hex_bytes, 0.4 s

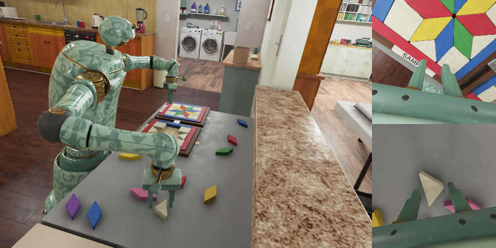R -34 556 570, 0 100 0, -100 0 -10, 51. L -56 507 1379, 0 100 -1, 24 -1 -97, 29. Base. Camera 592, 4 43 90, 100 -8 0

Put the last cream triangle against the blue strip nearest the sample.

80A80386D802818802E5E800800800800800800BBF800800800
